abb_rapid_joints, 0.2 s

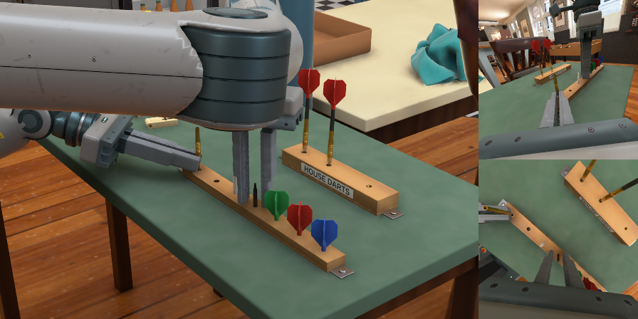R joints 84 30 -96 93 -96 82 21, 637 -143 884, 0 -1 -100, 67 -74 1, 24. L joints 5 13 -25 119 -157 43 -6, 608 11 881, 77 -59 -26, -61 -80 1, 6. Torso joints 723. Base. Camera 156 -1024 1432, 41 80 -44, 88 -47 -2
T_ROB_R: MoveAbsJ [84.4,29.9,-95.9,92.9,-95.7,81.8,21.3], vmax, fine, tool0;
T_ROB_R: g_MoveTo 24.2;
T_ROB_L: MoveAbsJ [5.3,13.0,-25.4,119.5,-157.1,43.1,-6.2], vmax, fine, tool0;
T_ROB_L: g_MoveTo 5.9;
Set_torso [722.8];
Set_base [0.0,0.0,0.0];

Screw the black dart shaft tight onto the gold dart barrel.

T_ROB_R: MoveAbsJ [84.4,29.9,-95.9,92.8,-95.7,81.8,20.7], vmax, fine, tool0;
T_ROB_R: g_MoveTo 0.2;
T_ROB_L: MoveAbsJ [5.3,12.9,-25.4,119.4,-157.2,43.0,-6.2], vmax, fine, tool0;
T_ROB_L: g_MoveTo 0.0;
Set_base [0.0,0.1,0.0];
